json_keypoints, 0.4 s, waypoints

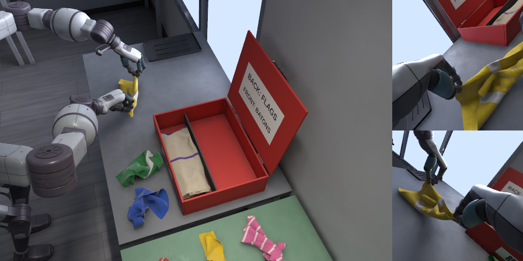R 717 29 124, 33 19 -92, 86 33 38, 0, tips 17 57 150, 29 65 154, 6 66 153. L 813 255 116, 3 0 -100, -92 38 -3, 0, tips 22 -52 151, 31 -69 154, 6 -65 152. Base. Camera 691 -1050 1254, 20 59 -78, 95 -32 0
{"right": {"points": [677.5, 6.3, 235.0, 708.7, 26.1, 120.4, 726.0, 32.7, 128.0], "thumb": [16.8, 57.3, 150.0], "index": [28.8, 64.8, 154.2], "middle": [6.0, 65.9, 153.2]}, "left": {"points": [808.5, 255.0, 235.5, 803.4, 258.7, 115.3, 821.8, 251.0, 115.9], "thumb": [22.0, -52.4, 151.4], "index": [30.6, -69.5, 154.4], "middle": [6.3, -65.5, 152.2]}, "base": [0.0, 0.0, 0.000]}

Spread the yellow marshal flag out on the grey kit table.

{"right": {"points": [668.9, -11.1, 281.7, 699.1, 11.9, 167.4, 715.3, 20.8, 175.2], "thumb": [24.5, 77.7, 140.8], "index": [28.7, 46.5, 145.8], "middle": [6.8, 58.2, 149.6]}, "left": {"points": [769.2, 254.5, 272.2, 765.7, 256.9, 151.8, 784.9, 251.6, 152.8], "thumb": [24.9, -76.9, 140.4], "index": [29.2, -51.3, 146.9], "middle": [6.7, -60.1, 149.3]}, "base": [0.0, -0.2, 0.000]}
